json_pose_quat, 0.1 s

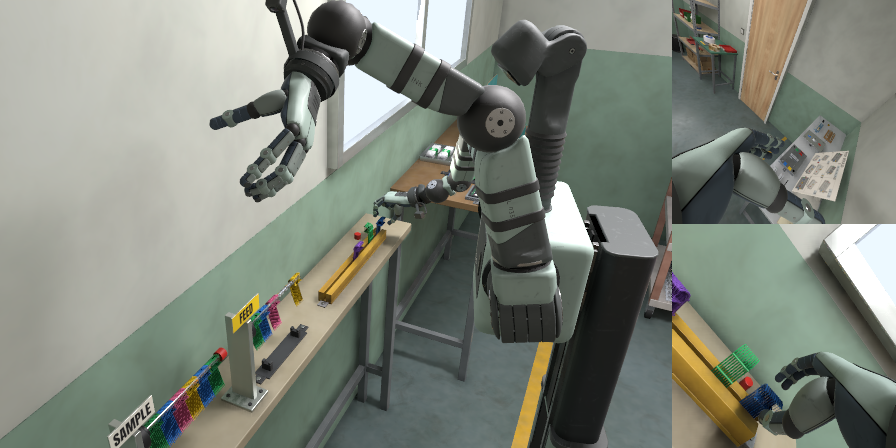R 375 -625 937, 40 -11 -91, 88 -23 41, 36, tips 12 15 104, 20 63 105, 6 63 105, -8 34 55. L 441 418 1549, 79 44 -43, 60 -71 36, 81, tips 13 10 103, 18 -89 104, 3 -89 105, -11 -90 102. Base. Camera 226 963 1774, 16 -86 -48, -98 -19 1
{"right": {"position": [0.375, -0.625, 0.937], "rotation": [0.167, 0.775, 0.596, 0.127], "gripper": 0.036, "thumb": [0.012, 0.015, 0.104], "index": [0.020, 0.063, 0.105], "middle": [0.006, 0.063, 0.105], "ring": [-0.008, 0.034, 0.055]}, "left": {"position": [0.441, 0.418, 1.549], "rotation": [0.027, -0.757, -0.378, -0.532], "gripper": 0.081, "thumb": [0.013, 0.010, 0.103], "index": [0.018, -0.089, 0.104], "middle": [0.003, -0.089, 0.105], "ring": [-0.011, -0.090, 0.102]}, "base": [0.000, 0.000, 0.000]}

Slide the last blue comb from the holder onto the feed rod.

{"right": {"position": [0.378, -0.625, 0.927], "gripper": 0.029, "thumb": [0.013, 0.018, 0.104], "index": [0.020, 0.061, 0.105], "middle": [0.006, 0.061, 0.105]}, "left": {"position": [0.441, 0.419, 1.549]}}
